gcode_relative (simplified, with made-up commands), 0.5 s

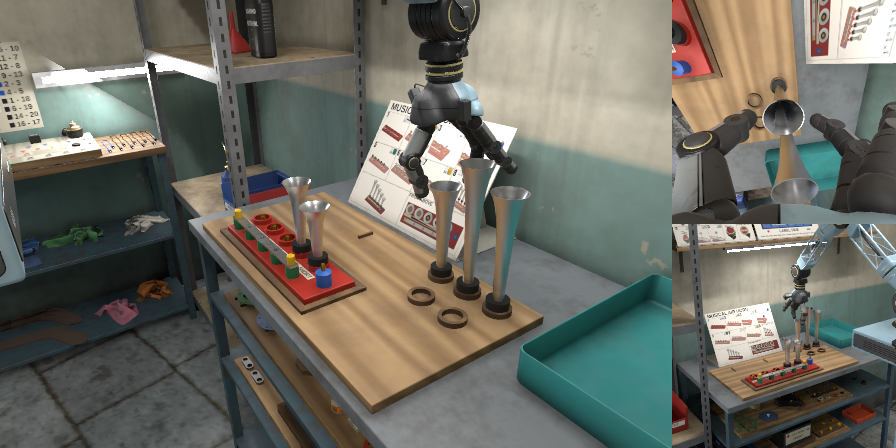R 813 2 220, 8 -1 -100, 98 -20 8, 73, tips 0 -49 176, 30 124 157, 0 47 178, -30 116 164. Base. Camera 211 -593 523, 48 77 -42, 84 -54 -4

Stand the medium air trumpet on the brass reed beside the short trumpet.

G91 G1 X2.1 Y-0.2 Z-22.4 A0.0 B0.0 C0.0 S72.7
M100 (ring) 0.0 4.4 -2.9
